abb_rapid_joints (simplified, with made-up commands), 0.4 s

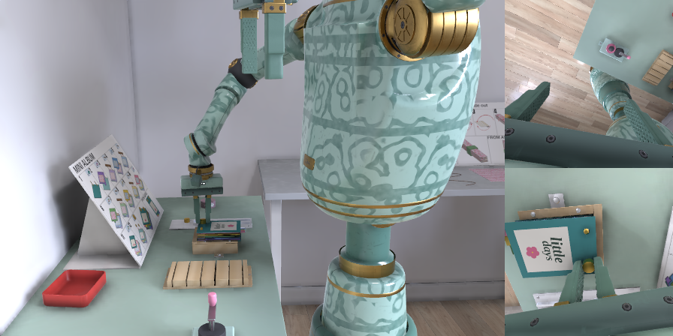R joints 53 60 -96 102 76 -66 164, 330 -330 853, 0 0 -100, 100 -6 0, 17. L joints -3 140 11 122 159 -80 53, 332 318 1292, 0 0 -100, 0 -100 0, 110. Torso joints 470. Base. Camera 495 935 1321, -23 -94 -25, -97 24 -1
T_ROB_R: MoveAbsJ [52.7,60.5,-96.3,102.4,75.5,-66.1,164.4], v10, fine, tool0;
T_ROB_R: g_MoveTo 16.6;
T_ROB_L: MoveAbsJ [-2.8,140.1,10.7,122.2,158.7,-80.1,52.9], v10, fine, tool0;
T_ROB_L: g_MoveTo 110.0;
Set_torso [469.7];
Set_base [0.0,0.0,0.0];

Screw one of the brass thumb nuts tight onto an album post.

T_ROB_R: MoveAbsJ [52.6,60.4,-96.3,102.3,75.5,-66.0,164.5], v10, fine, tool0;
T_ROB_R: g_MoveTo 31.6;
Set_base [0.0,-0.1,0.0];
